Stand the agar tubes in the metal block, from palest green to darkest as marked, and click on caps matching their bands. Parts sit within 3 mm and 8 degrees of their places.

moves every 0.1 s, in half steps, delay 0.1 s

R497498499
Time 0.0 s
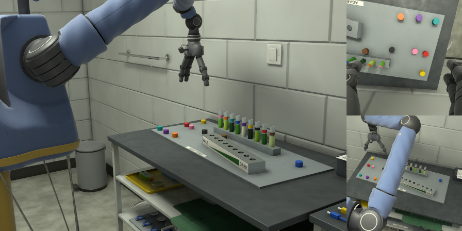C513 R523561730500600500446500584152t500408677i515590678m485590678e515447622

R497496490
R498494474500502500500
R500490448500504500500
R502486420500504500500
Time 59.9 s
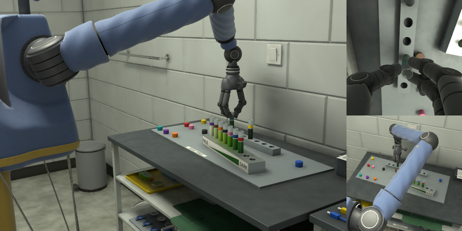C513 R563595701500600500411500454008t500485676i515515678m485515678e535473601

R482448469
R472464440500502500500
R480476413498504501500
R492482401499504503500e503490413
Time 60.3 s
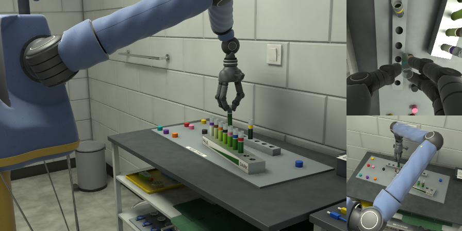C513 R560586692501600500411501455008t500485676i515515678m485515678e534467591

R502488398499504503500e501494410
R509488399499504503500e501500410
R512490400e500506412
R512494397496504502500e496506412
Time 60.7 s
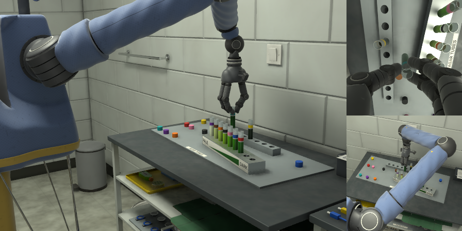C513 R561583669499600500410500457007t500485676i515515678m485515678e534465570

R513496399496504502500e493508416
R514492401498504501500e490510415
R513494399499504503500e488512414
R513496399499504503500e487514417
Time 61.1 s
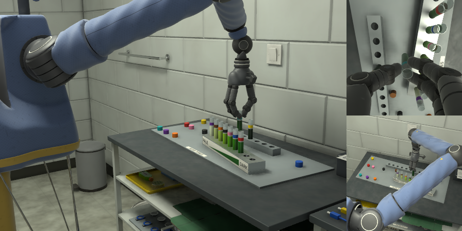C513 R565583647499600500408499460007t500485676i515515678m485515678e532466549

R513498399e485516418
R511496398498504501500e480518418
R506498398e478522417
R503498400498504501500e476524418
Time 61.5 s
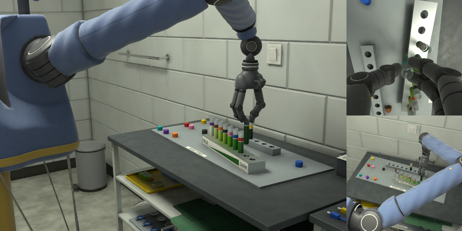C513 R568583624497600500407497463007t500485676i515515678m485515678e528469529

R493500407496504502500e476522427
R485502422e478520439
R479500446497502499500
R478498471498502501500
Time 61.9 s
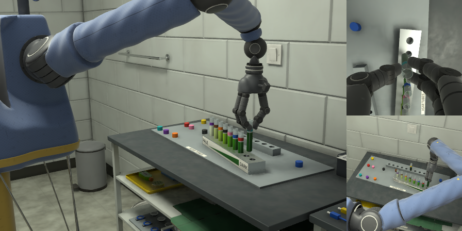C513 R567584605497600500407497465007t500485676i515515678m485515678e522474512

R486498489498502501500
hold
hold
R497496499498500501500
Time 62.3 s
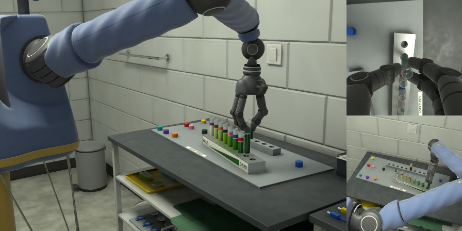C513 R565584602496600499406496466007t500485676i515515678m485515678e521475508

R497496499
hold
R496500506
R495504512
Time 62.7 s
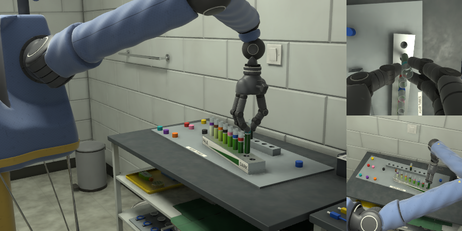C513 R565584602496600498406496466007t500485676i515515678m485515678e521475508

R495504512
R496504509
R497506504
R497506499
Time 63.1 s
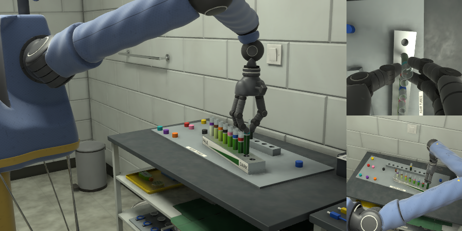C513 R564586604496600498406496466007t500485676i515515678m485515678e522475510

R497508499
R496512500
R496520502
R496528502
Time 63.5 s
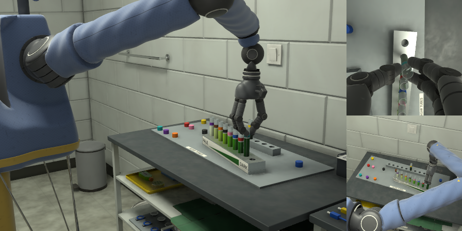C513 R564589604496600498406495466007t500485676i515515678m485515678e522476510

R498528501
R497520499
R496508500
hold
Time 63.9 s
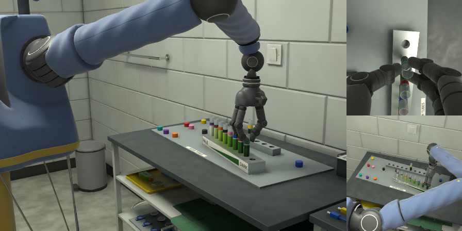C513 R564595604496600498406495466007t500485676i515515678m485515678e524479511

hold
hold
Rt500504499i500496499m500497499
R498496501t500499500i500499500m500499500
R498494501t500498500i500502500m500502500
